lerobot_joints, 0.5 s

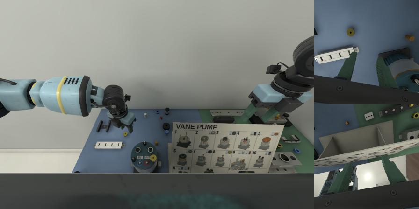R joints 136 71 -116 127 106 -92 54, 324 -330 321, 0 0 -100, -1 -100 0, 60. L joints 101 37 -109 113 -95 72 -130, 392 149 144, 1 -2 -100, -44 -90 1, 40. Torso joints 516. Base. Head 0 46. Camera 93 0 622, 70 0 -72, 0 -100 0
{"right_j1.pos": 136.2, "right_j2.pos": 71.2, "right_j3.pos": -115.7, "right_j4.pos": 126.6, "right_j5.pos": 106.2, "right_j6.pos": -92.0, "right_j7.pos": 53.7, "right_grip.pos": 55, "left_j1.pos": 100.8, "left_j2.pos": 37.1, "left_j3.pos": -109.1, "left_j4.pos": 112.5, "left_j5.pos": -94.7, "left_j6.pos": 71.8, "left_j7.pos": -130.4, "left_grip.pos": 37, "t1.pos": 516.4, "forward.pos": 0.0, "left.pos": 0.0, "turn_left.pos": 0.0, "pan.pos": 0.0, "tilt.pos": 45.9}

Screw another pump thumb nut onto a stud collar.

{"right_j1.pos": 136.0, "right_j2.pos": 71.1, "right_j3.pos": -115.8, "right_j4.pos": 126.6, "right_j5.pos": 106.1, "right_j6.pos": -91.9, "right_j7.pos": 53.6, "right_grip.pos": 55, "left_j1.pos": 94.8, "left_j2.pos": 38.0, "left_j3.pos": -111.6, "left_j4.pos": 101.7, "left_j5.pos": -98.0, "left_j6.pos": 66.3, "left_j7.pos": -119.0, "left_grip.pos": 37, "t1.pos": 517.0, "forward.pos": 0.1, "left.pos": -0.1, "turn_left.pos": 0.0, "pan.pos": 0.0, "tilt.pos": 45.8}
